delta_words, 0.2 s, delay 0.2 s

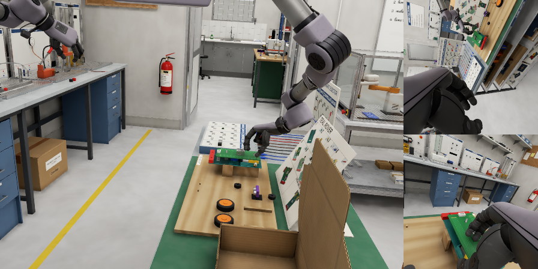R 218 463 1246, -35 94 -6, -61 -17 77, 39, tips 15 20 124, 23 73 125, 5 74 125, -11 40 66, -27 38 60. L -476 166 1321, -10 76 64, -99 -11 -2, 24, tips 15 -27 124, 22 -66 125, 5 -67 125, -11 -40 66, -27 -38 59. Base. Camera 597, 2 31 95, 100 -6 0

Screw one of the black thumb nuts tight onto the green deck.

R right 10 down 7 near 26 tipaway 4 ccw 18 tipright 1 close 1t500500500i500500500m500499500r500500501l500500500 L right 0 open 1t500500500i500500500m500499500r500500500l500500500 B500500500
